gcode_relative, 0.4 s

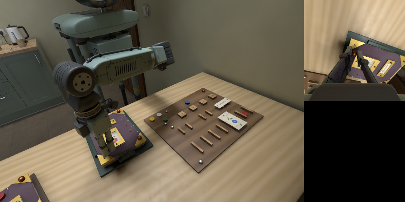R 649 -320 938, -1 1 -100, -98 -21 1, 13. Base. Camera 1003 -375 1324, -66 48 -58, 64 76 -10

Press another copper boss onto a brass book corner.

G91 G1 X1.0 Y-20.4 Z-1.5 A0.0 B0.0 C0.0 S0.0
